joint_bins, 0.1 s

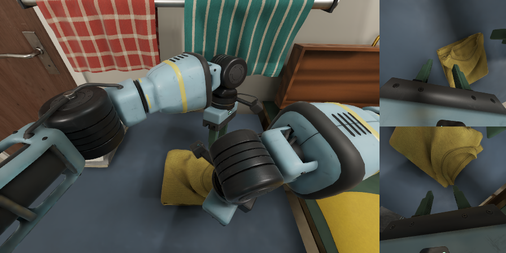R joints 120 24 -90 132 80 -96 51, 361 -65 856, 17 -4 -99, 82 -55 16, 49. L joints 118 -6 -85 54 97 -100 -63, 529 -63 858, -26 1 -97, -80 55 22, 49. Torso joints 339. Base. Head 3 46. Camera 217 4 1241, 70 4 -72, 5 -100 0

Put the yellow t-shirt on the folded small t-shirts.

126 130 129 128 127 129 138 113 128 128 128 130 127 127 118 113 128 128 128 128 128 128
